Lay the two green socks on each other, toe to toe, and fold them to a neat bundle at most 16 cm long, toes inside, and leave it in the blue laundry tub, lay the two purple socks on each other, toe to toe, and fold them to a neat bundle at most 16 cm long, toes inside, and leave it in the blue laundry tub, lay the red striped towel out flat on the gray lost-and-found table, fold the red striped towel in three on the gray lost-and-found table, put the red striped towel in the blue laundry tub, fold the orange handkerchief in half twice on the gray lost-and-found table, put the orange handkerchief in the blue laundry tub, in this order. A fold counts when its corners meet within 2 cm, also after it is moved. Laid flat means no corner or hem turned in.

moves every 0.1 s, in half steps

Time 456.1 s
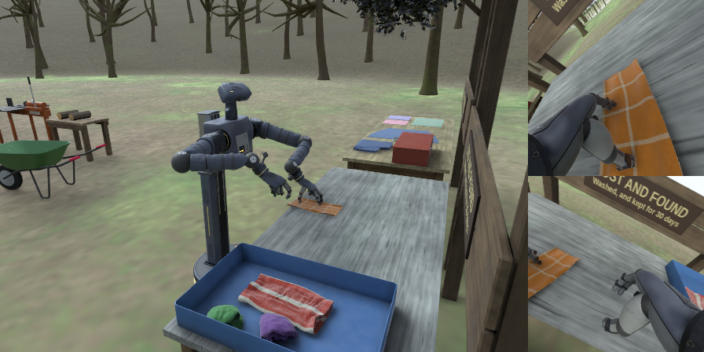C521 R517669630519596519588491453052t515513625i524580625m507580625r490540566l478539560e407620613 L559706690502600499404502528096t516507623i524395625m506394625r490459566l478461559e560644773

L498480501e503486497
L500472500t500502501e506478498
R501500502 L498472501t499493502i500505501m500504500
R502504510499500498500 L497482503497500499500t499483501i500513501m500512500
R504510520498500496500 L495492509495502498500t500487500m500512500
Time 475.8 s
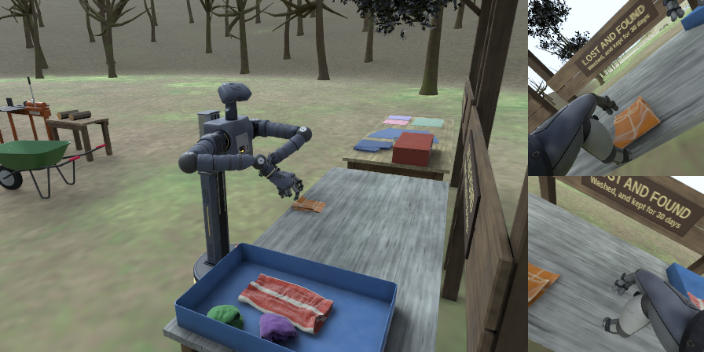C521 R526669625519596519588491453051t515514624i524580626m506580625r490540566l478539560e416620611 L538691694541589478422546542078t515500624i524407625m506406626r490459566l479461560e558625756

L522494491507500512500
L523494488507500512500
L523496488507500512500
L524494490505500513500
L524494490505500513500
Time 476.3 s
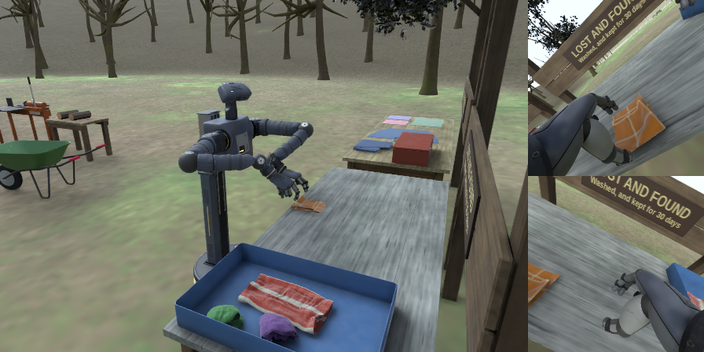C521 R526669625519596519588491453051t515514624i524580626m506580625r490540566l478539560e416620611 L544690692530594484417534544080t515501624i524406625m506406626r490459566l479461560e561620763

L524496490507500512500
L526498489507500512500t500504500i500496500m500496500e504486514
L529504486506500515500t500507500i500493500m500492500e504488514
L535512481508500518500e504496514
L543520478511500521500i500497500e502498510
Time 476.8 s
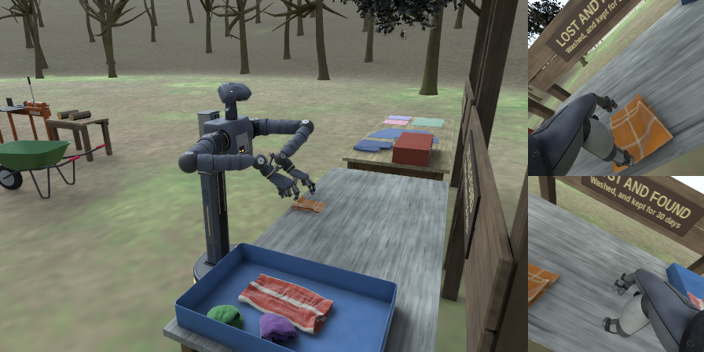C521 R526669625519596519588491453051t515514624i524580626m506580625r490540566l478539560e416620611 L551691688516598491413519546093t515507624i524399625m506399626r490459566l479461560e562618767

Re500498500 L546524476512500523500
L544524477511500521500
L541524478510500519500
L531520485508502514500
L521510489504500509500
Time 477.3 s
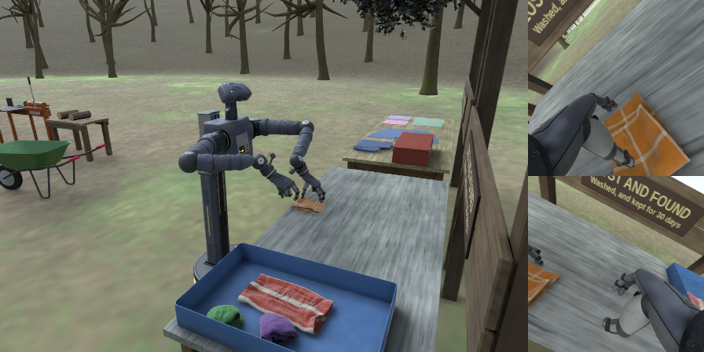C521 R526669625519596519588491453051t515514624i524580626m506580625r490540566l478539560e416620611 L562698682498600502412497547094t515508624i524398625m506398626r490459566l479461560e562619766

L508508494
L502510499
L499514503
L501520502
L500522500
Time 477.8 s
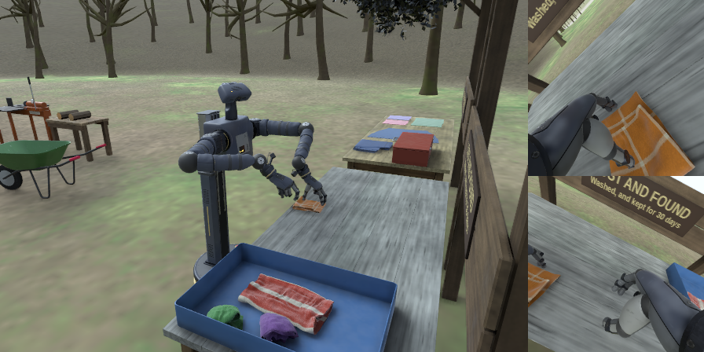C521 R526669625519596519588491453051t515514624i524580626m506580625r490540566l478539560e416620611 L563701682496600502412495547094t515508624i524398625m506398626r490459566l479461560e562622766

L500522500
L500516500
L500510500
hold
hold
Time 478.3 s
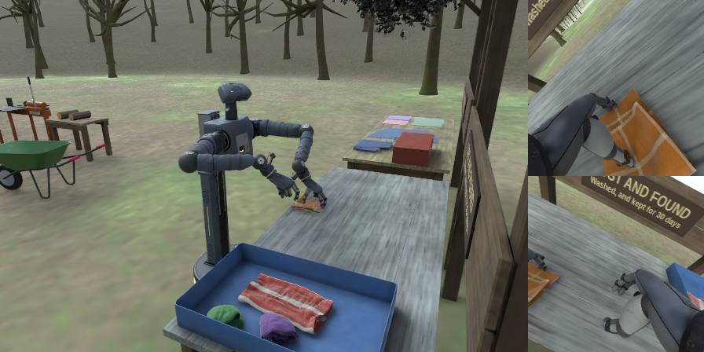C521 R526669625519596519588491453051t515514624i524580626m506580625r490540566l478539560e416620611 L563705682496600502412495547095t515508624i524398625m506398626r490459566l479461560e561625765

hold
Lt500491500i500508500m500508500
L502500499t500488500i500512500m500511500
L504500498t500492500i500508500m500506500
L504500498t500490501i499503501m500504500r500500499l500500499
L506500498501500502500t500499500i500501500m500503500r500501500l501500500
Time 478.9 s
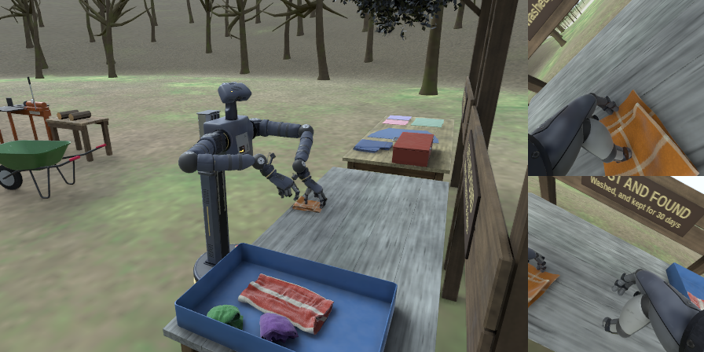C521 R526669625519596519588491453051t515514624i524580626m506580625r490540566l478539560e416620611 L564705681496600502412495547073t515496625i524409626m506407626r490459566l478461559e561625765

L506500498t501490500i500505500m500505500l501500499
L506500498t501480498i500510499m500510499r500500497l501499498
L505500496t500503500i500499500m500501500r500500501l500500501
L503500497r500500501l500500501
L504500498
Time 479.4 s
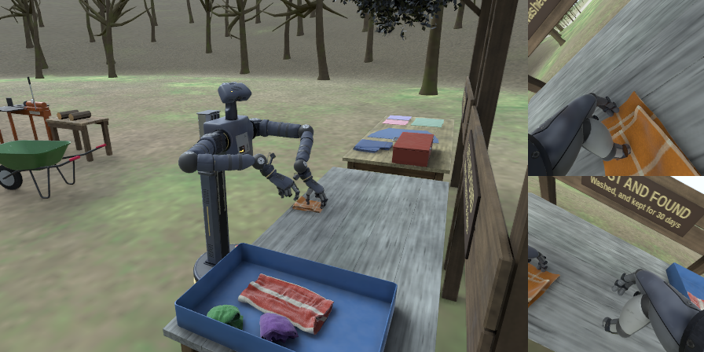C521 R526669625519596519588491453051t515514624i524580626m506580625r490540566l478539560e416620611 L565705680495600503412494547067t515493625i524411626m506411625r490460566l479461559e561625765

Li500498499
L502500499501500502500i500499499
hold
Lm500499500
hold
hold
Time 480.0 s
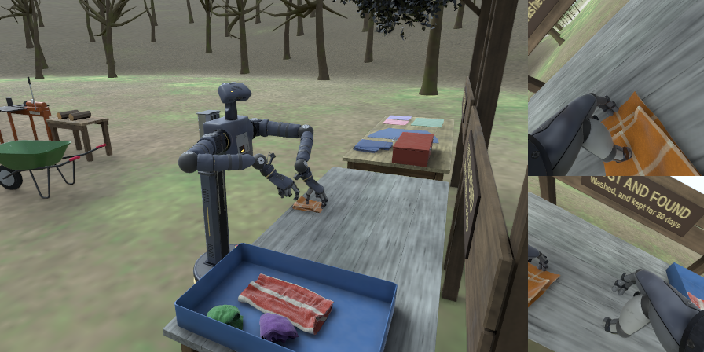C521 R526669625519596519588491453051t515514624i524580626m506580625r490540566l478539560e416620611 L565705680494600503412494547071t515496625i524410625m506410625r490460566l479461559e561625765

L498504501498500496500
L496506502497500493500
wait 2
Lm501500500
hold
Lt500498499i500506500m500504500
